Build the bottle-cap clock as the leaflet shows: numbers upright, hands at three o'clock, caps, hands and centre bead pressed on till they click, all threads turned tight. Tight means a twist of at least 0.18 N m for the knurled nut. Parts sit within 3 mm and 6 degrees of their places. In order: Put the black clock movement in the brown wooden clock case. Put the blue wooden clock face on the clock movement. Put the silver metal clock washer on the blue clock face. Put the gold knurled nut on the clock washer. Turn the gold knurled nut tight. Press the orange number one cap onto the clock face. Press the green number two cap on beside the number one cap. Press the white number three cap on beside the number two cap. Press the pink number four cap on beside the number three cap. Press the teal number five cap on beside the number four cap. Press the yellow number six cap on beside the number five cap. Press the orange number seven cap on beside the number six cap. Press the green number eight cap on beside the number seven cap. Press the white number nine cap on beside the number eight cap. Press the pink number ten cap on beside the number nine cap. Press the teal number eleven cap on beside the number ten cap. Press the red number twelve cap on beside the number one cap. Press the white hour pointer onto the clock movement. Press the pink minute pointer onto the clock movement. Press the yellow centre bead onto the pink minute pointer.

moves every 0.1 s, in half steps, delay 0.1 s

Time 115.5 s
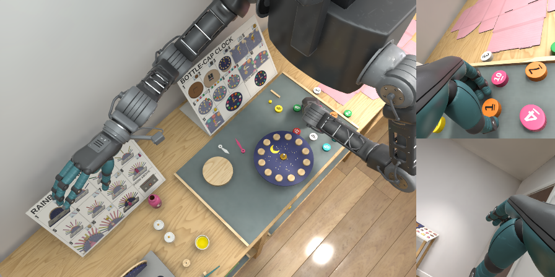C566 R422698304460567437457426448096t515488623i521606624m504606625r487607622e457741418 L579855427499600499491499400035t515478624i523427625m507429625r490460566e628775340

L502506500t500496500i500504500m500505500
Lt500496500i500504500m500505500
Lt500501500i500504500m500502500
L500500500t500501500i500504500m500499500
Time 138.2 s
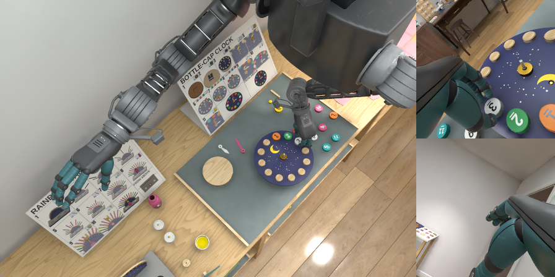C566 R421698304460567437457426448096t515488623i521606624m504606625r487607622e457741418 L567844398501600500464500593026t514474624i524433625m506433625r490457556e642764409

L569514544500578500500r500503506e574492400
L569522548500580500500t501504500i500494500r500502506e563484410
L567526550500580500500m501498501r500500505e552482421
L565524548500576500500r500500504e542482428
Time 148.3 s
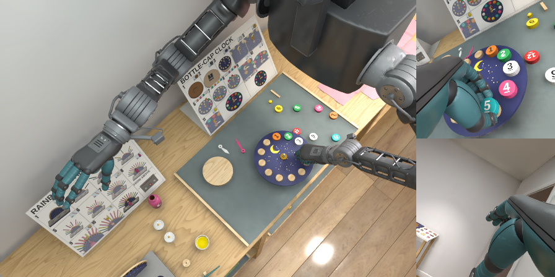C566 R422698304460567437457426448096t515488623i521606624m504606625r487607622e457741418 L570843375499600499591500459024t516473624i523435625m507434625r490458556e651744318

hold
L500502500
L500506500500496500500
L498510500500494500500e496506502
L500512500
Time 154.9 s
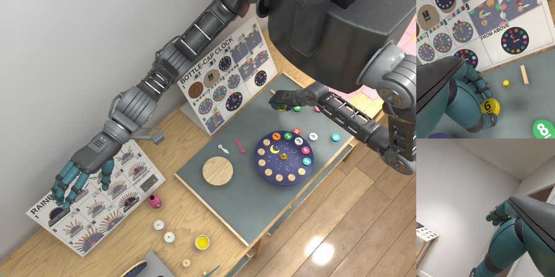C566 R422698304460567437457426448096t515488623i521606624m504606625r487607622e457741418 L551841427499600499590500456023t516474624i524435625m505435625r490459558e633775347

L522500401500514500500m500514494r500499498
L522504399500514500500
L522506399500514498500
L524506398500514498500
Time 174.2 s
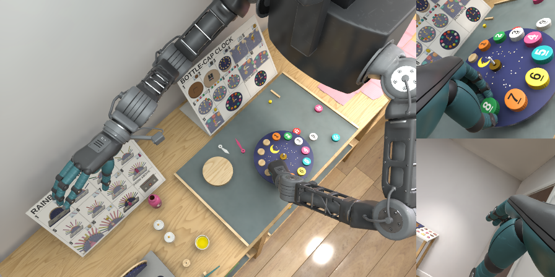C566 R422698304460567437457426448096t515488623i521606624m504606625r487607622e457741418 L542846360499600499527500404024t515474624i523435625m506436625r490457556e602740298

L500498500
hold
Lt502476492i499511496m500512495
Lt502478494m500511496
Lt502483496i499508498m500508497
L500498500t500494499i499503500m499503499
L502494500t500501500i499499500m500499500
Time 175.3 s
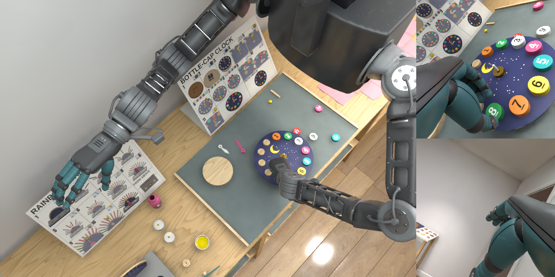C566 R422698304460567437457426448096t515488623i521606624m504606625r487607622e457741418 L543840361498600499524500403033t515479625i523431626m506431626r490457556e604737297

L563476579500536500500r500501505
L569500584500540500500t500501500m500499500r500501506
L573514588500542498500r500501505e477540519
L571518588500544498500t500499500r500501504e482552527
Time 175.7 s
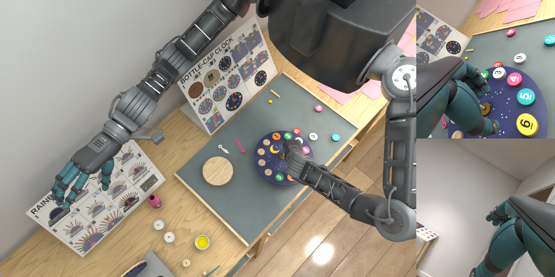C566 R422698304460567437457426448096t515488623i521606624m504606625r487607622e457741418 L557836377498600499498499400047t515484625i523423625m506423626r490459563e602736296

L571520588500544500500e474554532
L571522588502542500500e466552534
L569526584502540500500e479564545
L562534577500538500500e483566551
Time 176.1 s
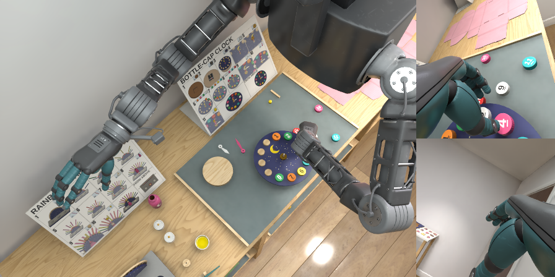C566 R422698304460567437457426448096t515488623i521606624m504606625r487607622e457741418 L572841396498600500467500405046t515484625i523423625m506423626r490460566e596747303

L545540556500526498500e485552545
L522540529500514500500e496536532
L508526508500506500500e507520518
L504510502
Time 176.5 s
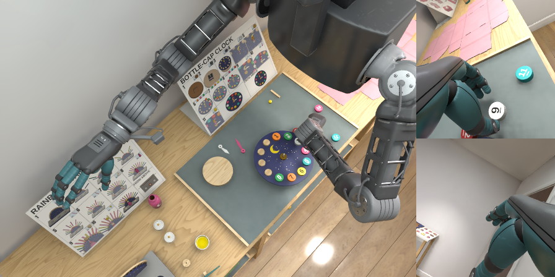C566 R422698304460567437457426448096t515488623i521606624m504606625r487607622e457741418 L580849405499600500452499412045t515484625i523423625m506423626r490460566e594758312

hold
hold
L498514498t500495500i500505500m500506500
L498526498
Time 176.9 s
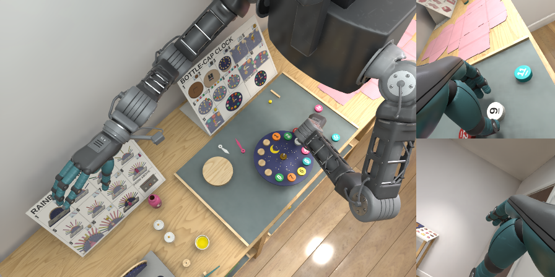C566 R422698304460567437457426448096t515488623i521606624m504606625r487607622e457741418 L580849405499600500452500412045t515483625i523423625m506423626r490460566e595759313

L500528500t500495500i500505500m500506500
L502522500t500495500i500505500m500506500
L500512500t500495500i500505500m500506500
Lt500495500i500505500m500506500
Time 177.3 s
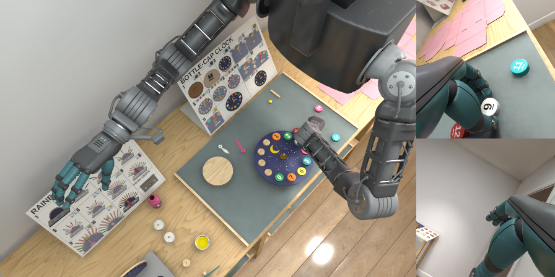C566 R422698304460567437457426448096t515488623i521606624m504606625r487607622e457741418 L580855405499600500452500412029t515476625i523431625m506432626r490460566e594761314

L500500500t500499500i500505500m500501500
Li500505500m500501499
Lt500492498i500502499m500505498
Lt502479494i499507497m500511496r500500498
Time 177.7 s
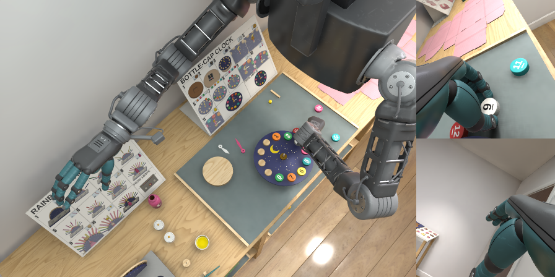C566 R422698304460567437457426448096t515488623i521606624m504606625r487607622e457741418 L580855405499600500452500412027t515476625i524435626m506434626r490460566e594761314

Lt502474492i499509497m499512496r500500497
Li499510497
Lm499512495r500500497
L498498500i498511497m500513495r500500497
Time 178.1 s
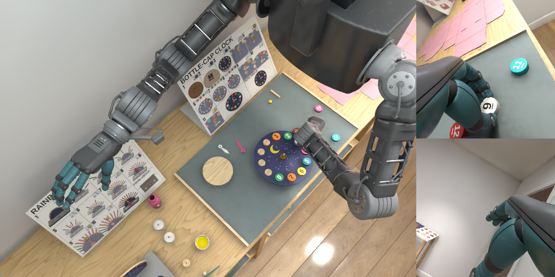C566 R422698304460567437457426448096t515488623i521606624m504606625r487607622e457741418 L580855405499600500452500412024t515474624i524434625m506435626r490460563e594761314

L498480500t503476493
L498456498t503475492i498512497r500499497
L487432487500498500500
L473418476500494500500t502474491i498512496m499513494r500499497
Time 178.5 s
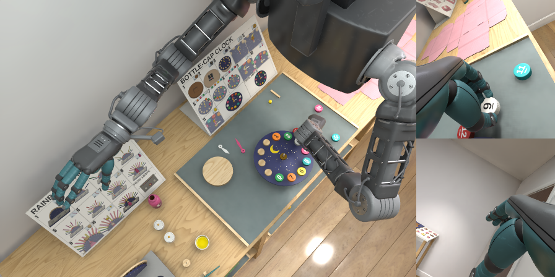C566 R422698304460567437457426448096t515488623i521606624m504606625r487607622e457741418 L579847404499600500452500412024t515473624i524434625m506435626r490459559e595758311

L449430457500492500500t503472490i498513495m499514494
L433454444500490500500t503469489i498515495m500516494r500499498
L420478432500488500500
L418492431500486498500t503469488m500515493r500499499
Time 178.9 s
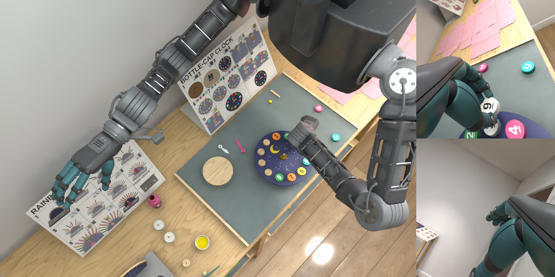C566 R422698304460567437457426448096t515488623i521606624m504606625r487607622e457741418 L566836394498600500459500409023t515473624i524435625m507435626r490458556e595749304

L418500429500486498500m499516493r500499499
L416502431500486500500
L416502429498488500500e483480491
L418502431498488500500e480484493
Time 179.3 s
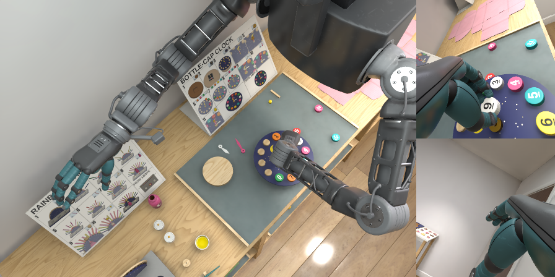C566 R422698304460567437457426448096t515488623i521606624m504606625r487607622e457741418 L549835379499600500468500405023t515473624i524435625m507435626r490457555e592744302

L418510433500488502500e478494499
L426522438500488502500e480504507
L449534457500492500500e483512513
L475538479500496500500e487518515
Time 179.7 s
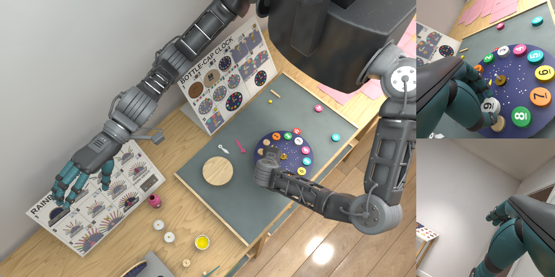C566 R422698304460567437457426448096t515488623i521606624m504606625r487607622e457741418 L534839366499600500475500403023t515473624i524435625m507435626r490457555e588744303

L494526494e492512508
L500510498
hold
hold
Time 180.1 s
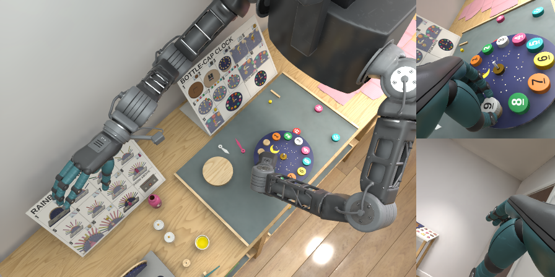C566 R422698304460567437457426448096t515488623i521606624m504606625r487607622e457741418 L533843366499600500476500403023t515473624i524434625m507435626r490457555e587746304

hold
L500504500500496500500
L498508500500494500500
L498510500
L498510500
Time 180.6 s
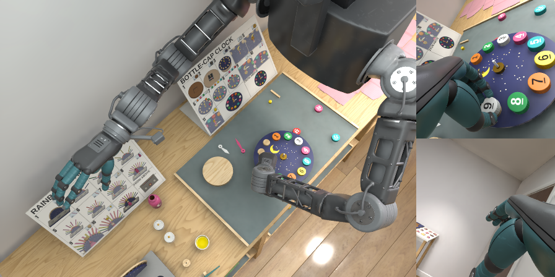C566 R422698304460567437457426448096t515488623i521606624m504606625r487607622e457741418 L533844366499600500478500402023t515473624i524434625m507435626r490457555e587746304

L500512500
L500512500
L500512500
L500512500
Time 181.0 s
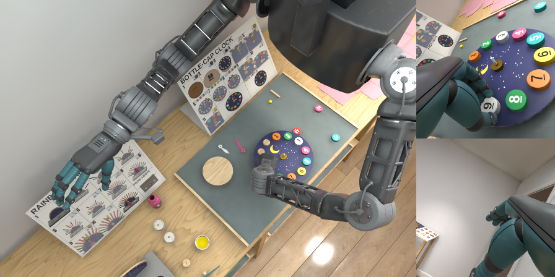C566 R422698304460567437457426448096t515488623i521606624m504606625r487607622e457741418 L532846366499600500478500402023t515473624i525434625m507435626r490457555e587748305

L500514500
L502514500
L502512500
hold
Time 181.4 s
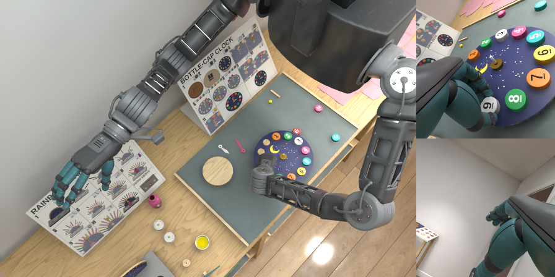C566 R422698304460567437457426448096t515488623i521606624m504606625r487607622e457741418 L532847366499600500478500402023t516473624i525435625m507435626r490457555e587748305

L502508500
L502504500
L502500500
L502498500t504469488i497516494
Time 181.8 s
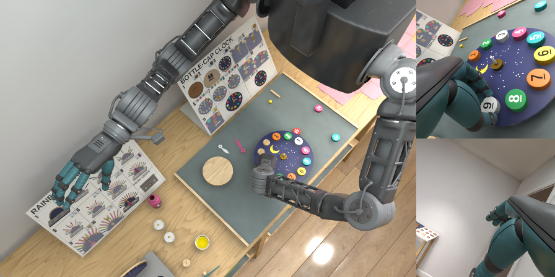C566 R422698304460567437457426448096t515488623i521606624m504606625r487607622e457741418 L532846366499600500478500402023t516473624i525435625m507435626r490457555e587748305

hold
L500500500
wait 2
L500498500t502484496i498508498m500508497
L500494500t499500500i500501500m500501500
L502478500t500502500i500498500m500498500
L504458506500498500500t500503500i500496500m500496500
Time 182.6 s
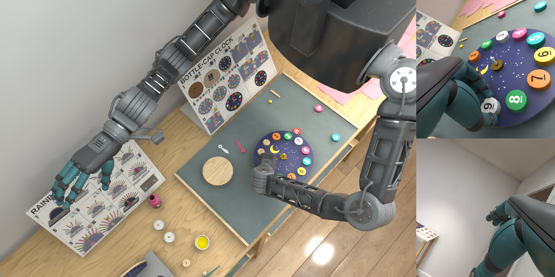C566 R422698304460567437457426448096t515488623i521606624m504606625r487607622e457741418 L533845366499600500478500402026t515475625i524434625m507434626r490457555e588747305

L522446527500488500500t500509499i500489500m500489499r500501503
L541450552500478500500i500490500m500489499r500502506e533476478
L558474571500470500500t500506500r500503507
L563498579500468500500r500502506
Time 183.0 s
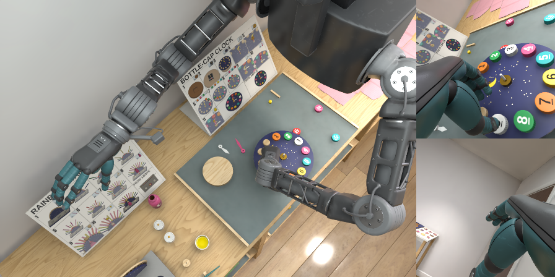C566 R422698304460567437457426448096t515488623i521606624m504606625r487607622e457741418 L537836371498600500486500401042t515482624i524425625m507425625r490458558e592744301

L567514584500466500500r500501504
L567518586500464500500t500499500i499500500r500500503
L567518586502464500500
L565518586502466500500
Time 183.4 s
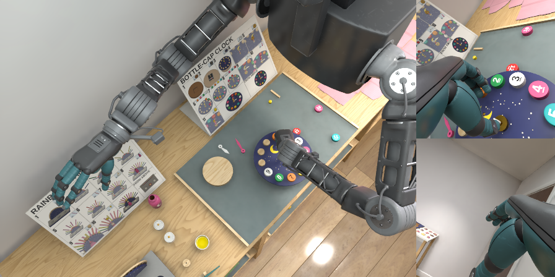C566 R422698304460567437457426448096t515488623i521606624m504606625r487607622e457741418 L552838390499600499514499401047t515484624i524423625m507422625r490460565e605751305

L565520584500466500500
L565520582500464500500
L565520582500464502500
L565520582500466502500
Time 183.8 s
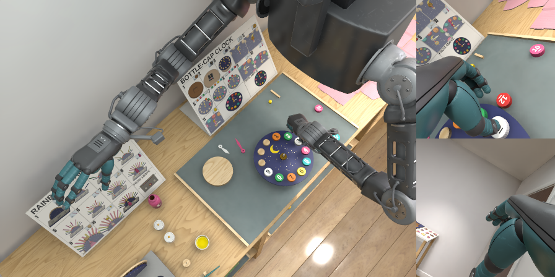C566 R422698304460567437457426448096t515488623i521606624m504606625r487607622e457741418 L566843407500600500538500408046t515484624i523423625m507422625r490460566e624762318

L563520585500466502500
L563520583498464500500
L565518582498466500500
L561518579500468502500
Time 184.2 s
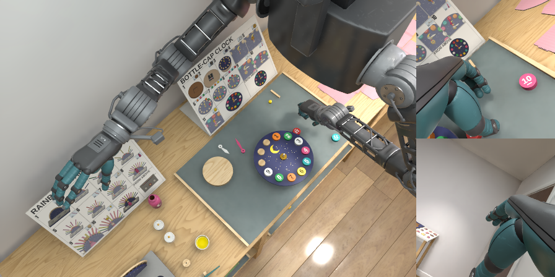C566 R422698304460567437457426448096t515488623i521606624m504606625r487607622e457741418 L578846423500600499558500418046t515484624i523423625m507422625r490460566e639766333

L548514563500474502500
L535510544500482502500
L517506521498490500500
hold
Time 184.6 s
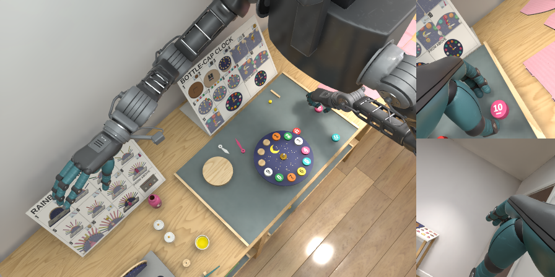C566 R422698304460567437457426448096t515488623i521606624m504606625r487607622e457741418 L590850436500600500573500431046t515484624i523423625m507422625r490460566e654765351

L498500500
hold
hold
hold
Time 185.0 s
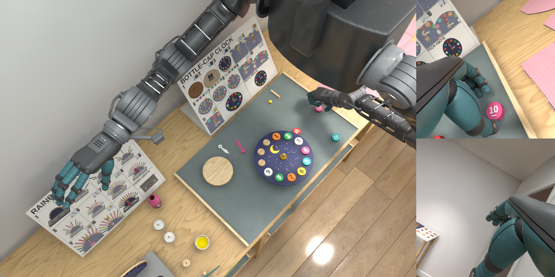C566 R422698304460567437457426448096t515488623i521606624m504606625r487607622e457741418 L590850437500600499573499432046t515484624i523423625m507422625r490460566e654765351

L500514500t500495500i500504500m500504500
L500526500
L500528498i500504500m500504500
L500522498t500496500i500504500m500504500
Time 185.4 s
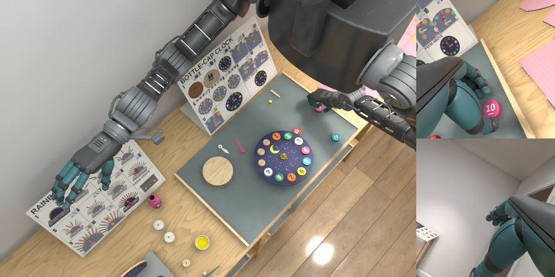C566 R422698304460567437457426448096t515488623i521606624m504606625r487607622e457741418 L590854437500600499573499432038t515479624i523427625m507426625r490460566e653766352

L500514498t500496500i500504500m500504500
Lt500496500i500504500m500504500
Lt500496500i500504500m500504500
Lt500496500i500504500m500504500
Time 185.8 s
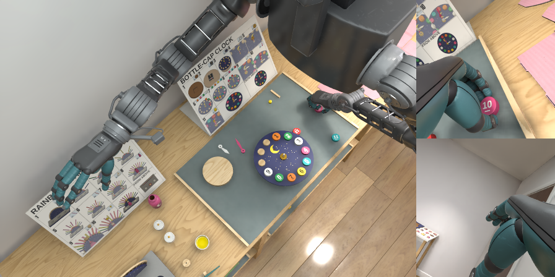C566 R422698304460567437457426448096t515488623i521606624m504606625r487607622e457741418 L590856436500600499573499432029t515475624i523431625m507431625r490460566e652767353

L500500502t500501500i500504500m500504500
Lt500494499i500501500m500502500
Lt501482495i499506498m499506497r500499498
Lt503470490i499511497m499511496r500500497
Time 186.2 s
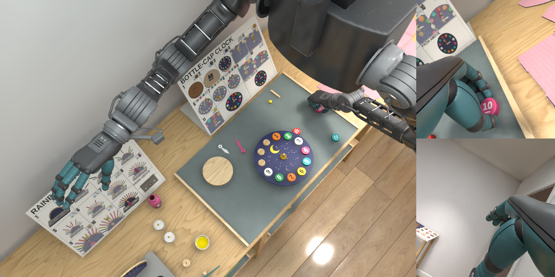C566 R422698304460567437457426448096t515488623i521606624m504606625r487607622e457741418 L590856437500600499573499432026t515474624i524433625m506432625r490460565e652767353

Lt503470489i498514496m499513495r500500497
L500496498t503471489i498515495m500515494r500500497
L496482496i498516495r500500497e499496488
L489466489500498502500r500500497e499494480
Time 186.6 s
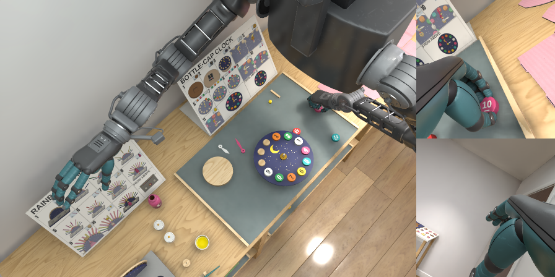C566 R422698304460567437457426448096t515488623i521606624m504606625r487607622e457741418 L590855436500600499573499432023t515471624i524433625m506433625r490460562e652767353

L468460468500496500500r500499497e496492468
L449460447500494500500e488494459
L432470432500492500500t504471489r500499497
L430480428500492500500
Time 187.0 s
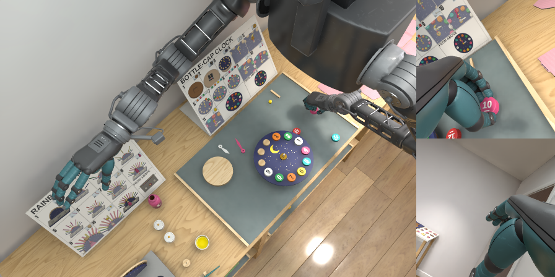C566 R422698304460567437457426448096t515488623i521606624m504606625r487607622e457741418 L580846427499600499576500435023t515472624i525434625m507433625r490459558e650765344

L428484426500492500500
L428484426500490500500r500499499
L428486426500490500500
L428488428500492500500
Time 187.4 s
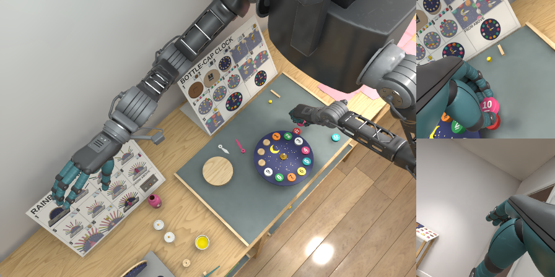C566 R422698304460567437457426448096t515488623i521606624m504606625r487607622e457741418 L565843411500600499580500440023t515472624i525434625m507433625r490458556e644765336

L426486426500492500500
L428486426500490500500e460498458
L428486426500490500500
L428486426500492500500
